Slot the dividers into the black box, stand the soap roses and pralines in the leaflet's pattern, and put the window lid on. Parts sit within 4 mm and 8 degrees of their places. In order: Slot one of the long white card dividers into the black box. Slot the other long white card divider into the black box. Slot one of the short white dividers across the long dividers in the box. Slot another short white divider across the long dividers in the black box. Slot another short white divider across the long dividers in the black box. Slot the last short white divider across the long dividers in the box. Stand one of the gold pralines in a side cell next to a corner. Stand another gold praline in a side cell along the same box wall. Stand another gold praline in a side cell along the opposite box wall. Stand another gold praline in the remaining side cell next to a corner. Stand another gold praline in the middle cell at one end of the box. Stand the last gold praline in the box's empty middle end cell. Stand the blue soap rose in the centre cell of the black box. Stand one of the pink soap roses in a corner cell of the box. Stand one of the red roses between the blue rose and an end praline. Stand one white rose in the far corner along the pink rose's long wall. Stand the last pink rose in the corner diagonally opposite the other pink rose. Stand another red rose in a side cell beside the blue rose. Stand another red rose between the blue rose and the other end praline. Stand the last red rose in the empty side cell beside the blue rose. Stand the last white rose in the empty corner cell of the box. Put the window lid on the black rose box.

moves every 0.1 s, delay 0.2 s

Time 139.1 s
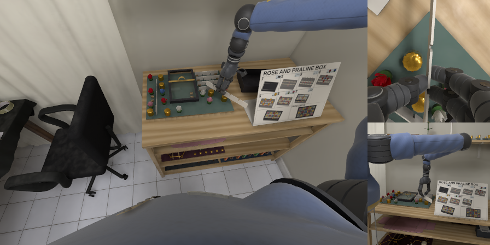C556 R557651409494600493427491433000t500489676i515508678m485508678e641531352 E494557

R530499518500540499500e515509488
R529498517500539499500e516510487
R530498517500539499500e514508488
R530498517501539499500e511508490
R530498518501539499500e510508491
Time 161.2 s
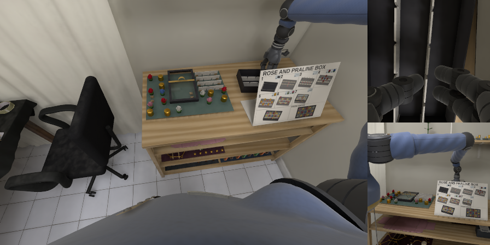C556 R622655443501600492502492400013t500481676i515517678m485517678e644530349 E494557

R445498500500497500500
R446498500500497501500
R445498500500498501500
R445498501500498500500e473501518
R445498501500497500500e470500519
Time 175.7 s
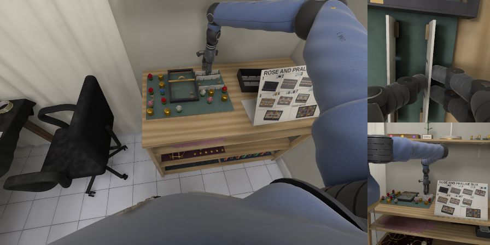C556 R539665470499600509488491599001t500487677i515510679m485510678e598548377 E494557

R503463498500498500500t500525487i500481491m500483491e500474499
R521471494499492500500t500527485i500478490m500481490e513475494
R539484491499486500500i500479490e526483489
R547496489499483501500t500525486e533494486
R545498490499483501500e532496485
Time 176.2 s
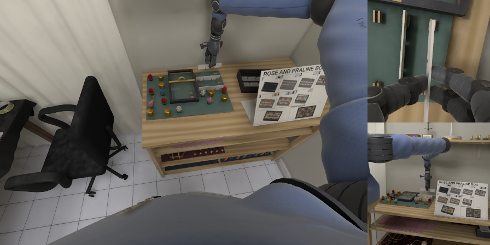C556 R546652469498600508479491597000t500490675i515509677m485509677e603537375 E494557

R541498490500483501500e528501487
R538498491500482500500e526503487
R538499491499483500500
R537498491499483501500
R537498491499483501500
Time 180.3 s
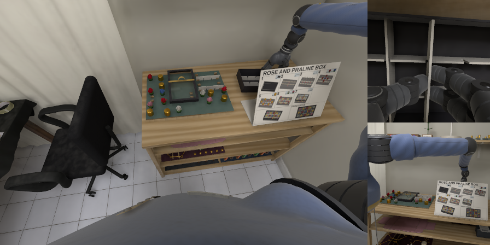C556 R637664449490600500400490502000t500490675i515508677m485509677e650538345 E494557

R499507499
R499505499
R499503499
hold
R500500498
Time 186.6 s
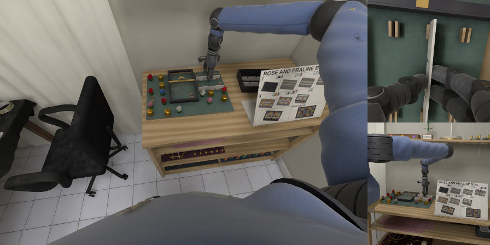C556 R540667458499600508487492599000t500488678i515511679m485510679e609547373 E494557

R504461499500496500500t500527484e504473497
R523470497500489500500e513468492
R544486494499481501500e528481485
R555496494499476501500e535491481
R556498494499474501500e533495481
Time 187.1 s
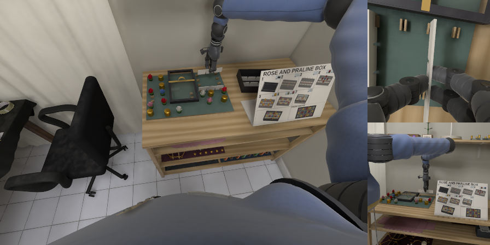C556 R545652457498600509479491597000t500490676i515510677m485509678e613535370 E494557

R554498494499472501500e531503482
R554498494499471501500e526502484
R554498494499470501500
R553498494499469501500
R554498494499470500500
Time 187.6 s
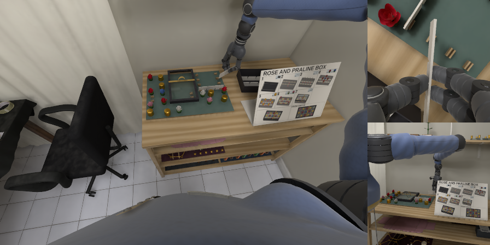C556 R575651454492600505434491575000t500490676i515510677m485509678e632532359 E494557

R553498494499471500500e507494494
R553498494498472500500e503492496
R551498495499474499500e502498498
R545498495499479499500e502504499
R537500495499484499500e500505501
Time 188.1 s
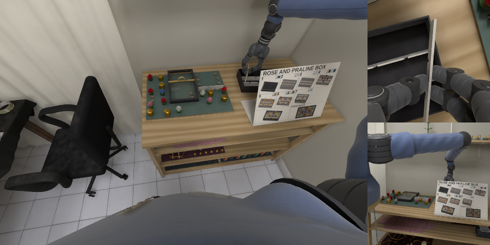C556 R605651451490599497404491528000t500490676i515510677m485509678e640528352 E494557

R525502496499489499500e498505502
R515502497500494499500e496504504
R506501498
hold
hold
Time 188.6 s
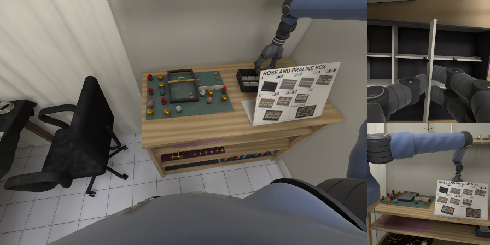C556 R623653449491599494400491500000t500490676i515510677m485509678e642528351 E494557

hold
R499500500500500501500
R500502500500500502500
R500503500
R499503499500500501500
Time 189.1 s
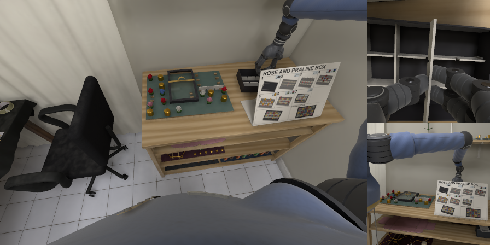C556 R623653449490599494400490500000t500490676i515510677m485509678e642528351 E494557

R498502500
R499502501e496512505
R499502501e496513505
R500504500501500500500e499514503
R499506498503500500500
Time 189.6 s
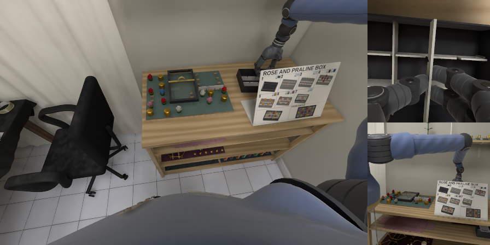C556 R623656450489599494401489500000t500490676i515510677m485509678e642531351 E494557

R499507496505500500500
R499507496505500500500
R499506497
R498507498
R499508499
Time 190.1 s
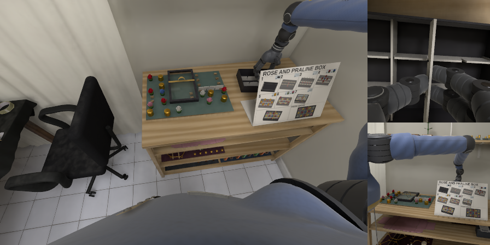C556 R623661450489599500401489500000t500490676i515510677m485509678e647535348 E494557

R499509499
R499509499501500500500
R499509498
R499507498
R499505499
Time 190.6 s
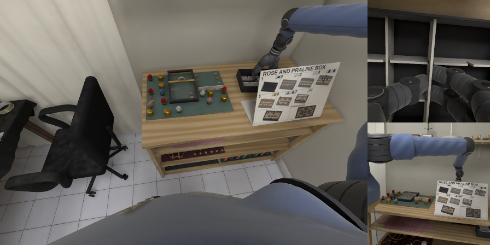C556 R623667450489599500401489500000t500490676i515510677m485509678e647538348 E494557

R499503499
hold
hold
Rt500514494i500489496m500488495
R499498499t500500499i500499500m500499500
Rt500498500i500501500m500501500
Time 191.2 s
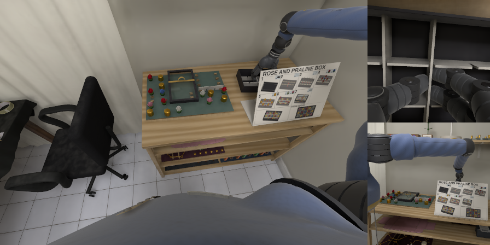C556 R623669450489599500401489500000t500490676i515510677m485509678e647540348 E494557

Rt500498500i500503500m500503500
Rt500497500i500504500m500504500
R499497499t500495500i500506500m500506500
R499489499t500494500
R499480499t500496500i500503500
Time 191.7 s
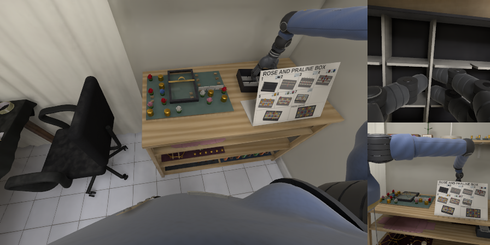C556 R623669450489599500401489499003t500487676i515512678m485512678e647540348 E494557

R499471498500501500500
R495466497500504499500e498485500
R477474494499510498500
R458486491499516497500
R450495490499521496500
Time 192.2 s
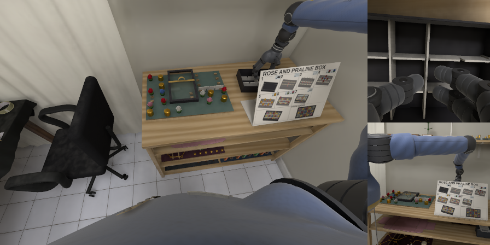C556 R623658449489599501401489502013t500482676i515517678m485517678e648534346 E494557

R449498489498523496500e486504513
R448499489498524496500e481503517
R448498488498525496500e478504519
R449498489497526496500e474505521
R450499489497527496500e469499523
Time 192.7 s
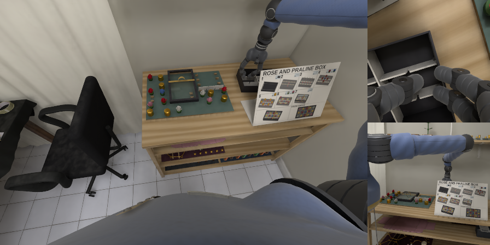C556 R597655445497600501409497540013t500481676i515517678m485517678e644533350 E494557

R448498489496527496500e463493525
R449497490496526497500e460491525
R450499489496526498500e462493522
R450499489496526498500e464498520
R451498490496524498500e462495519
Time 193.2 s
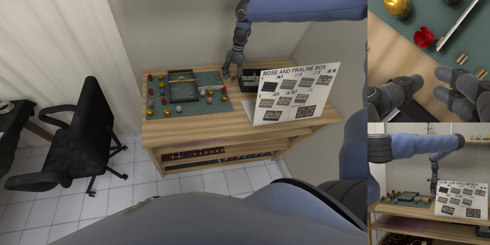C556 R570655439504600495440506580013t500482676i515517678m485517678e627530362 E494557

R453498490496521499500e465499517
R458498491497517500500e474507513
R467499492497513500500e480509510
R478500495498508500500e484503507
R485501496499505500500e488501505
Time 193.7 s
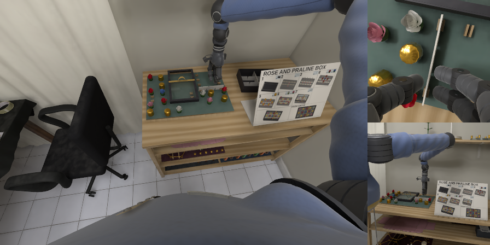C556 R544655434503599486478514597013t500482676i515517678m485517678e610528371 E494557

R493500497e495501502
R497499498
R499498499
hold
R501498499
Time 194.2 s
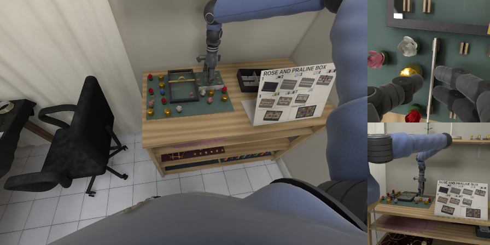C556 R537655433502599484487516598013t500482676i515517678m485517678e605528373 E494557

R507500500
R514501501
R521502502
R527503503
R529503504e513504495
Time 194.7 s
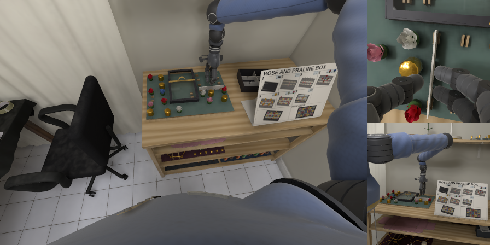C556 R542656433502599484487516598013t500482676i515517678m485517678e607528372 E494557

R527505503e510503496
R520511502e507509498
R512518500e502514501
R505518500e497513503
R501513500e496510503
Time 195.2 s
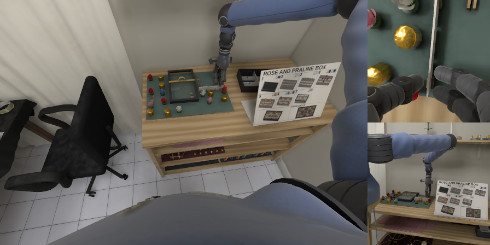C556 R555661435502599484487516598013t500482676i515517678m485517678e614530369 E494557

R499506498
R499500498
hold
hold
R500499497507500501500t500504500i500496500m500495500
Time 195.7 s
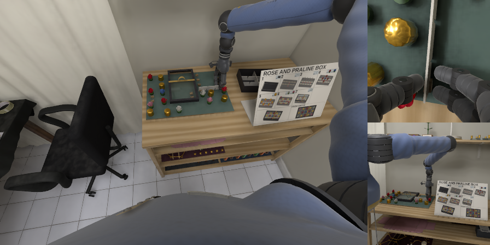C556 R557666435502599484487516598013t500482676i515517678m485517678e614533370 E494557

R500500496514500502500
R501499495516500502500t500505500i500496500m500494500
R500498495515500502500t500505500i500495500m500494500
R499498497510500502500t500504500m500494500
Rt500505500i500495500
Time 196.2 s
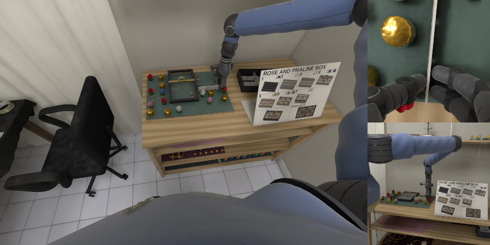C556 R557667435500600503487497599004t500486676i515513678m485512678e624533364 E494557

Rt500501500i500499500m500498499
R499497499t500511495i500493497m500491496
R499491499t500521489i500485493m500483492e499495500
R499482499t500528483i500479489m500477488
R499471499t500527485
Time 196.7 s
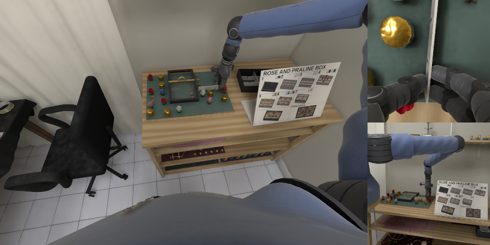C556 R557666434499600509487491599000t500488677i515510678m485509679e630534361 E494557

R502467500500499500500
R516473508499489500500e506488494
R530484516499478500500e509490492
R539492522499470501500e509492492
R542497522499467501500
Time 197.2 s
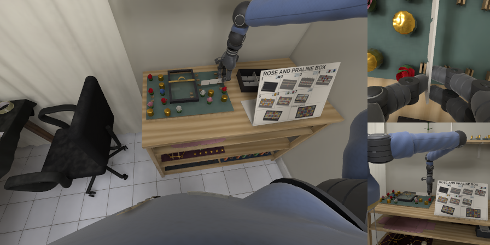C556 R562653437497600508475491596000t500490676i515509677m485508678e632526358 E494557

R541497523500465501500
R539498521500465501500e497498502
R539498521499465501500e489496507
R539498522499465500500e483497511
R539498522499466500500e478498514
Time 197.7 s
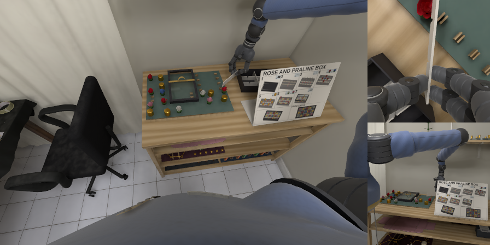C556 R584652450491600502422491562000t500490676i515509677m485508678e635523355 E494557

R538498521499468500500
R534498519500473500500e478510516
R527499515500480499500e484518513
R519501509500487499500e488520511
R511503504500493499500e490517509
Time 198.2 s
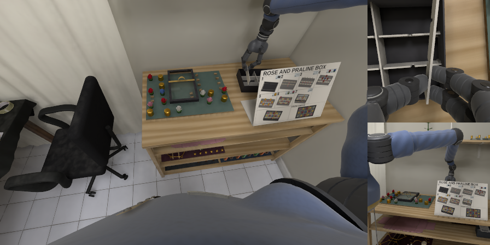C556 R605652461490599495401490509000t500490676i515509677m485508678e625521361 E494557

R504502501e493512506
hold
hold
hold
hold
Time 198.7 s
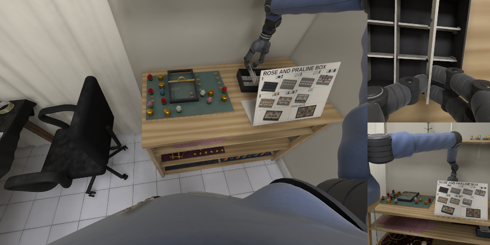C556 R609653463491599494400491500000t500490676i515509677m485508678e623526363 E494557

R499500500500499501500
R498501500500499503500e499515503
R498503499e500519503
R500503499e497516504
R500503500e493514506
R499502502e493514506
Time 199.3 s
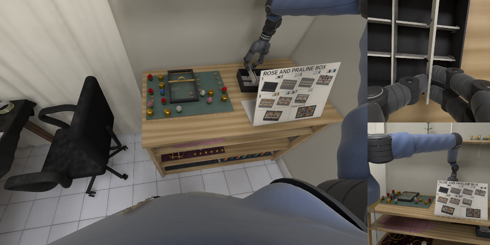C556 R609655464489599494401488499000t500490676i515509677m485508678e624529363 E494557

R498503501e495516505
R499504498501500500500
R500505497503500500500
R500504496505500500500
R499504496504500500500
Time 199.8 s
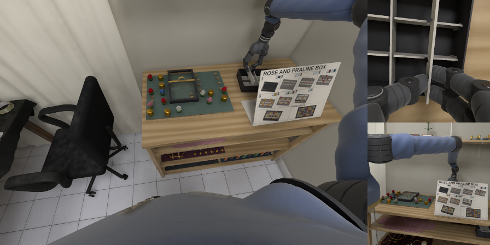C556 R609658464488599494401488499000t500490676i515509677m485508678e625534364 E494557

R499503498503500500500e505513498
R498506499e501517501
R499510498e497517503
R499510499e496515504
R500509499
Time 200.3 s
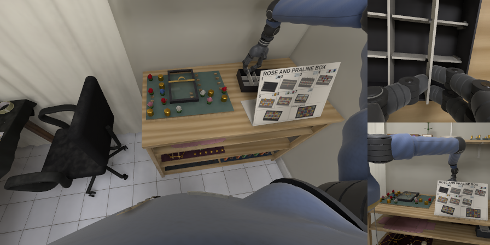C556 R609661464489599500401489498000t500490676i515509677m485508678e631537360 E494557

R500509498
R498506498
R498504498
R499503498
hold
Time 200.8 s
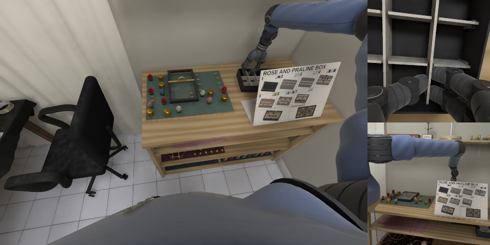C556 R609667464489599500401489498000t500490676i515509677m485508678e631542360 E494557

R499500499
hold
hold
hold
R499499498t500517491i500486494m500485493
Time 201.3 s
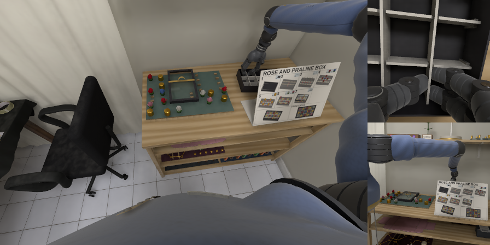C556 R609668464489599500401489498000t500490676i515509677m485508678e631542361 E494557

R499498498t500504499i500497499m500496499
Rt500499500i500501500m500501500
Rt500498500i500502500m500502500
Rt500497500i500503500m500503500
R499498499t500495500i500505500m500507500
R499492499t500494500i500507500m500507500
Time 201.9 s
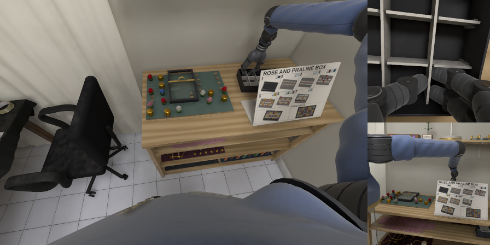C556 R609668464489599500401489498001t500487676i515511678m485510678e631542361 E494557

R499485498t500496500
R500478498i500503500
R499473499
R499472499500500498500
R498476499500500495500
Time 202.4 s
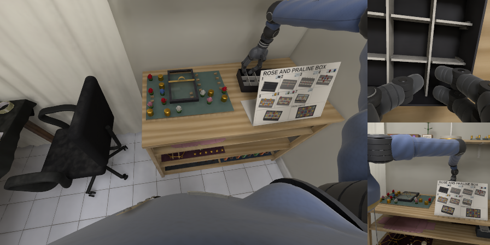C556 R609662464489599500401489498014t500481676i515518678m485517678e632540360 E494557

R498481499499500493500
R498487499499500492500
R499492500500500494500e486493508
R499496499e490497506
Re494503504
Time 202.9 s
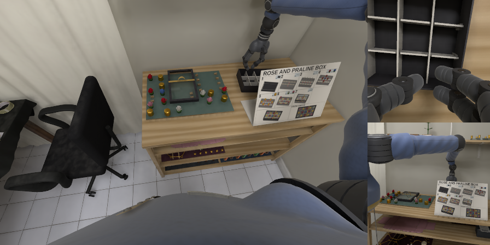C556 R609652464499600500400499498014t500481676i515518678m485517678e630532360 E494557

hold
Ri500500501
Rt500490504i500510504m500510503
Rt500470507i500531506m500532506
Rt500442504i500556504m500555504
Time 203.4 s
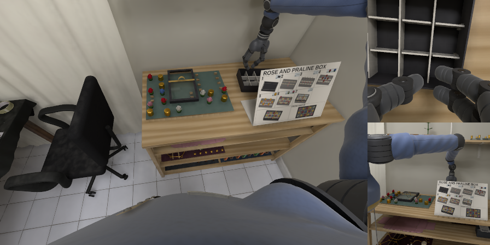C556 R609651464500600500400500498014t500481676i515518678m485517678e629530361 E494557

Rt500438497i500558499m500561497
Rt500457494i500545494m500545494
Rt500479494i500524493m500525493
Rt500490497i500511496m500510497
Rt500494498
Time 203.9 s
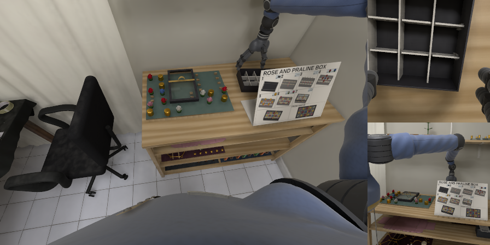C556 R609651464500600500400500498148t500414679i515584681m485585680e629530361 E494557

Rt500497499
R498498497t500505500i500496500m500496500
R494498492t500513500i500488500m500487500
R488498485i500488500
R480498477t500510499i500489499m500490499
